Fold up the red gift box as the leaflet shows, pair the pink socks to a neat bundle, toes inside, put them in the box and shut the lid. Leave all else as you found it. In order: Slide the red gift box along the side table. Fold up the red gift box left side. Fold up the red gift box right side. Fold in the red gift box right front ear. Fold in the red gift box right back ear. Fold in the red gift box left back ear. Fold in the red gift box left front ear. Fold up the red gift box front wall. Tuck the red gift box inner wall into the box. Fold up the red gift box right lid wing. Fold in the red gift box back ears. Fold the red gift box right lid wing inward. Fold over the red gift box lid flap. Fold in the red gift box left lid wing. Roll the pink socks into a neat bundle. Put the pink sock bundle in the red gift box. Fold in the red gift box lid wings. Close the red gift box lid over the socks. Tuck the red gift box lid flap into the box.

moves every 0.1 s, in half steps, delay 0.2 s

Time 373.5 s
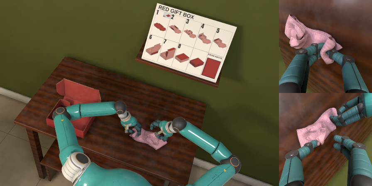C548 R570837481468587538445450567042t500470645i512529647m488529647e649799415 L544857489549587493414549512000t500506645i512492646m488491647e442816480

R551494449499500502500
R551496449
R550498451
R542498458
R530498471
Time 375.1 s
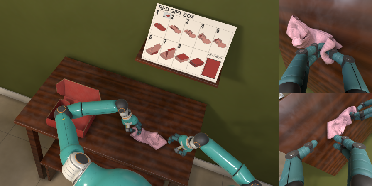C548 R592834459468587538445450567042t500470645i512529647m488529647e662791383 L545854489544589493411545513000t500506645i512492646m488491647e445813482

R512498489 L524462497503508518500
R512498487 L528466496504510520500
R512498487 L534474491504512520500e570466511
R512498489 L539478489505514518500e571468507
R512498489 L541484487505514518500e572474503
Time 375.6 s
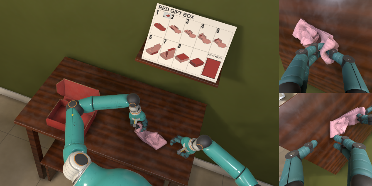C548 R595833455468587538445450567042t500470646i512529647m488529647e662789377 L550843488528596494406528520000t500506645i512492646m488492646e460806486

R510496488 L540490485505514518500
R512496489 L538498484506518516500
R512498489 L536504484504520514500m500524487
R510498488 L535510481505522512500
R510498488 L533514481505522512500
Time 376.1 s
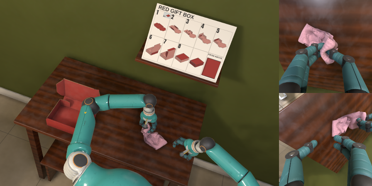C548 R598832452468587538445450567042t500470646i512529647m488529647e662787371 L560840485511599496407511534000t500507645i512492646m488492646e480799486

R512496489 L529522481505522510500
R512496489 L524526482505522506500
R509498490 L519524487503518503500
R506500494 L511520491501514502500
R503500497 L506510495
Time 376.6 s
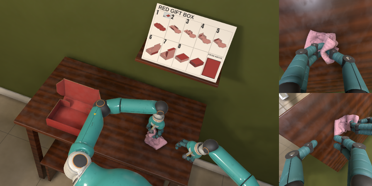C548 R601831449468587538445450567042t500470645i512529647m488529647e662784365 L568845480501600499415501553000t500506645i512492646m488492646e493799484

L502504499
hold
hold
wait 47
L504500499498500499500t500471481i500523488
L507502498497500497500t500482489i500513493m500513493
